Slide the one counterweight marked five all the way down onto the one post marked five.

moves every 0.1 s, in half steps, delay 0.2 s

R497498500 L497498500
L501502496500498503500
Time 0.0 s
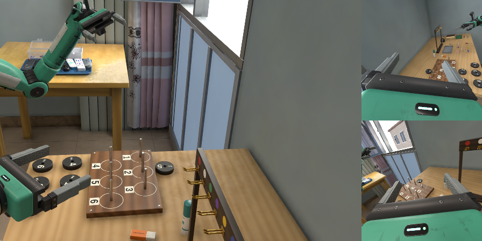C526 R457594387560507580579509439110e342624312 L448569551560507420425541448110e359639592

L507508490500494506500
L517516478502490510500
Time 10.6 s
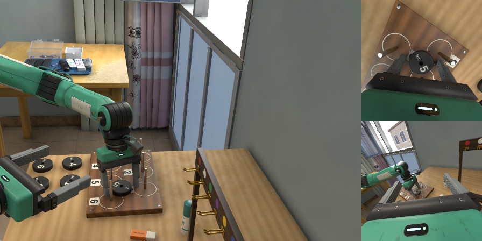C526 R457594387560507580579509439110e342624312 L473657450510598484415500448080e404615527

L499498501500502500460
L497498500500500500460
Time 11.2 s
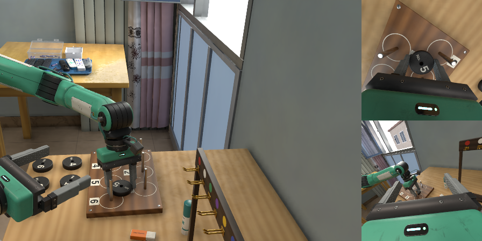C526 R457594386560507580579509439110e342624312 L473658451510598484414500448059e404615527

L499446501499498499500
L496426502499496499500
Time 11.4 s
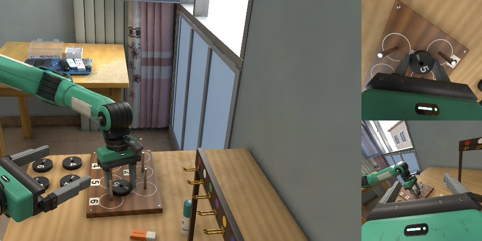C526 R457594386560507580579509439110e342624312 L473656451510598484415500448059e405614527

L495414506500496500500
L489414509500496500500
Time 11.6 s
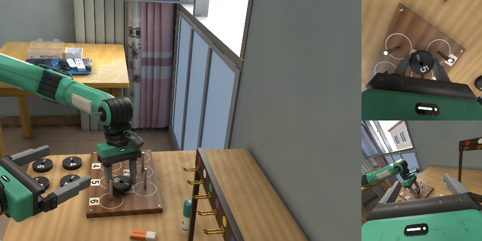C526 R457594386560507580579509439110e342624312 L473650451510598484415500447059e406610528

L477426522500496500500
L466444534500496500500
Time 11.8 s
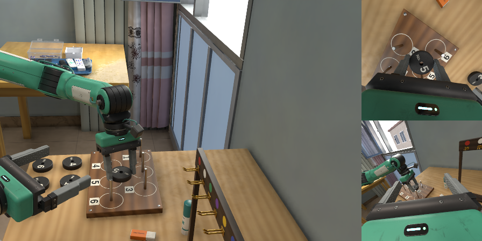C526 R457594387560507580579509439110e342624312 L472641451510598484416500445059e407606529

L465478539500496500500e494516537
L469506531e490526532
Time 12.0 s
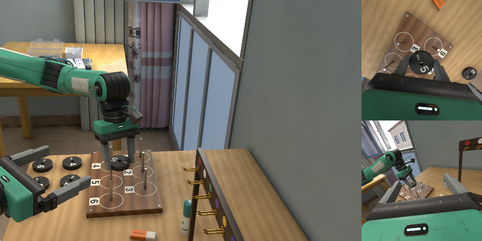C526 R457594386560507580579509439110e342624312 L470634454511598484417500444059e407605533

L476522521501498501500
L485520514
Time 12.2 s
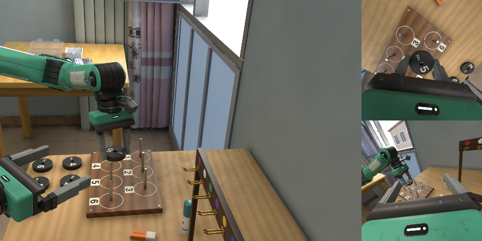C526 R456594387560507580579509439110e342624312 L466633457511598484418500443059e406608537

L492512506
hold
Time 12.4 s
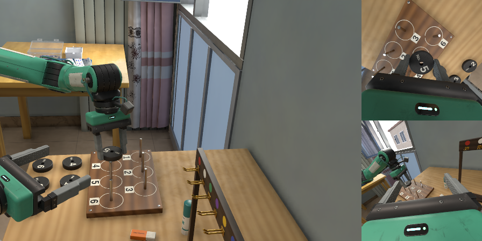C526 R457594387560507580579509439110e342624312 L464636459511598485418500443059e405609539

hold
L497504503
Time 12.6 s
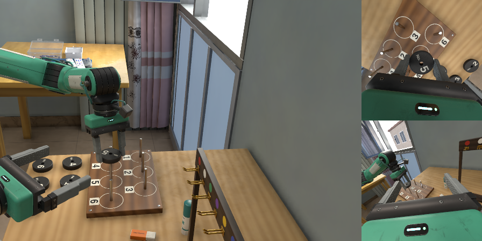C526 R457594386560507580579509439110e342624312 L464637459511598485418500443059e405610539

L499512501
L499518501
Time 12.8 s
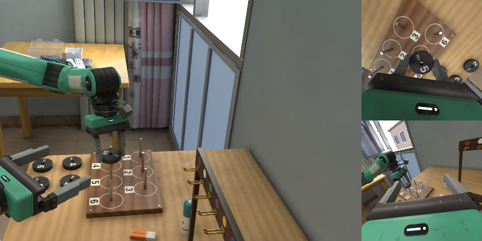C526 R457594386560507580579509439110e342624312 L464637459511598485418500443059e405610539

L499520501
L497526503
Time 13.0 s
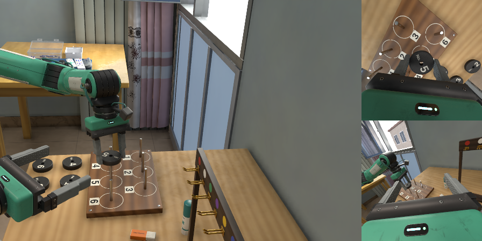C526 R457594387560507580579509439110e342624312 L464640459511598485418500443059e405611539

L497532503
L497544500
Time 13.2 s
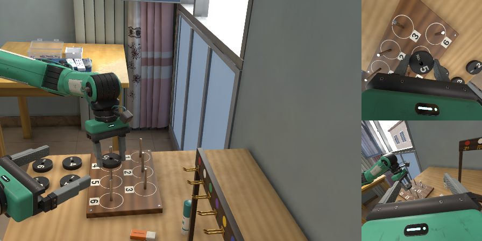C526 R457594386560507580579509439110e342624312 L464643460511598485418500443059e404613539

L497548500
L499546501
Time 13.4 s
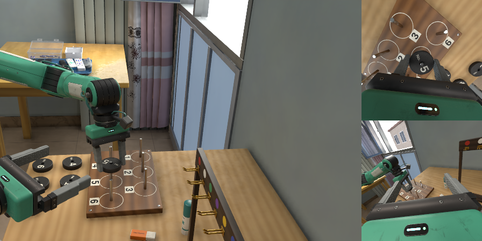C526 R457594387560507580579509439110e342624312 L464647460511598485418500443059e403615540

L499534501499500499500
L499522501
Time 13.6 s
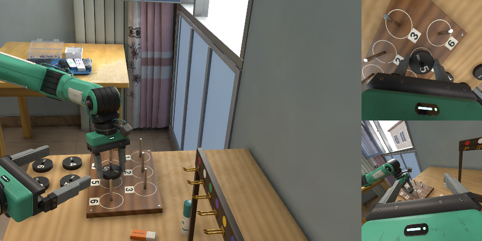C526 R457594387560507580579509439110e342624312 L464653460511598485418500443059e402617540

L497516503
L499506501
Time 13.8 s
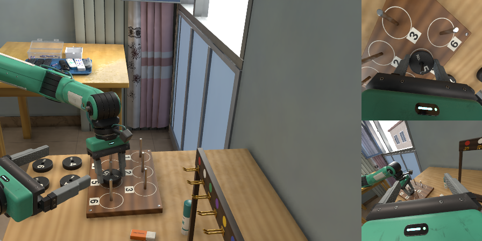C526 R456594387560507580579509439110e342624312 L464656460511598484418500442059e402619540

hold
hold
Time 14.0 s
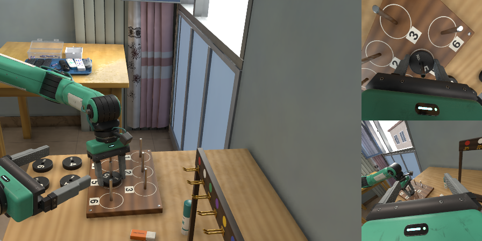C526 R457594387560507580579509439110e342624312 L464657460511598484418500443059e402619540

L497496500500500500519
hold
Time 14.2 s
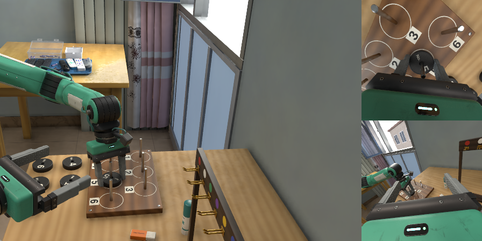C526 R457594386560507580579509439110e342624312 L464657460511598484418500443059e402619540

hold
hold
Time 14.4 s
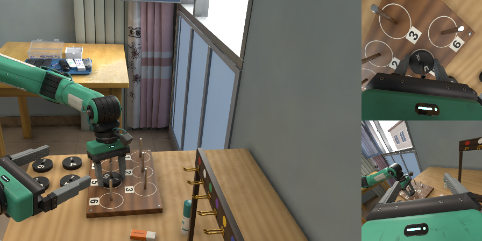C526 R457594387560507580579509439110e342624312 L464657459511598484418500442078e402619540

L497496503
L496486504
L493472507
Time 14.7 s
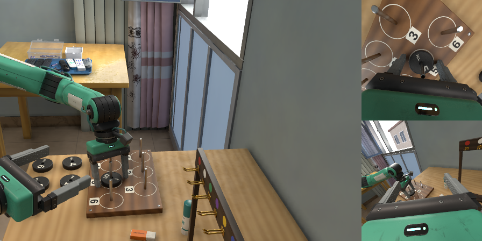C526 R457594387560507580579509439110e342624312 L464657459511598484418500443078e402619540

L489452515e503488508
L487434521
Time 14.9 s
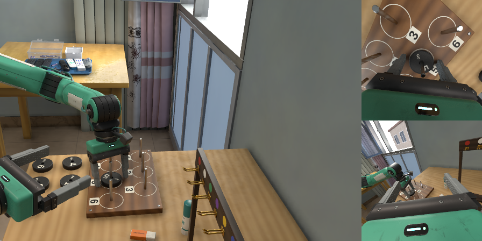C526 R457594387560507580579509439110e342624312 L464656460511598484418500443078e402618541

L482418527
L476412530
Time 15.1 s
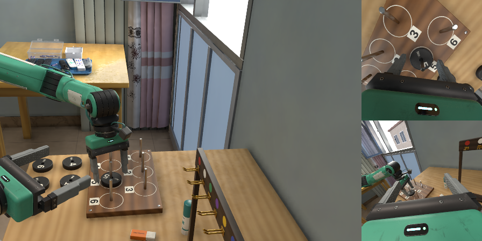C526 R457594386560507580579509439110e342624312 L463650461511598484418500443078e402616543

L475418531
L479430529e506460527
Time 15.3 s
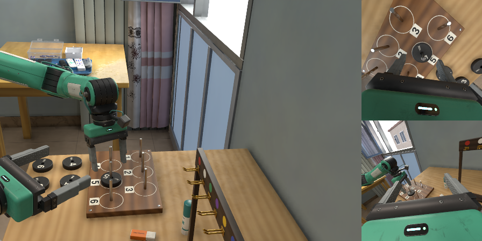C526 R457594387560507580579509439110e342624312 L461641464511598484418500442078e403613546

L484452524e505464521
L488468516e504468517
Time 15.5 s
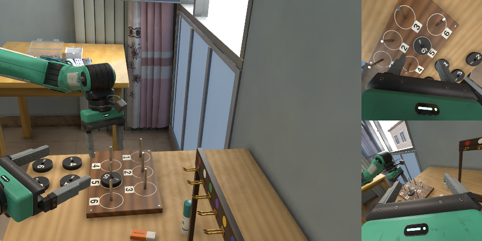C526 R456594387560507580579509439110e342624312 L459633467511598484418500442078e403609549

L492486506
hold
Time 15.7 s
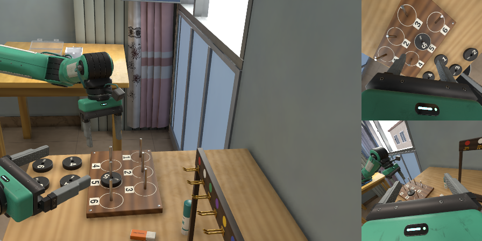C526 R457594387560507580579509439110e342624312 L458629469511598484418500442078e404606551

hold
hold
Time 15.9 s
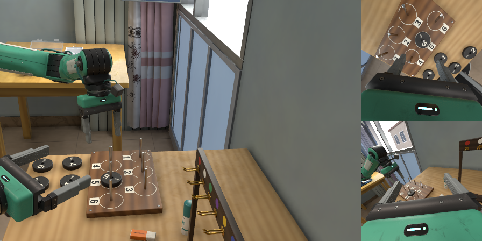C526 R457594387560507580579509439110e342624312 L457627470511598484418500442078e404605552

hold
hold
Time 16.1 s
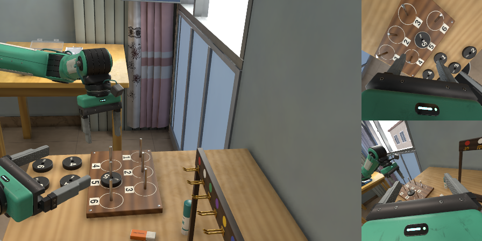C526 R457594386560507580579509439110e342624312 L457627470511598484418500442078e404605551

hold
hold
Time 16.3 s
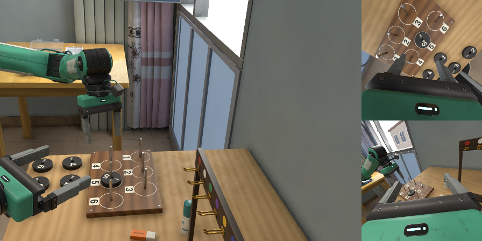C526 R457594387560507580579509439110e342624312 L457627470511598484418500442078e404605551

hold
hold
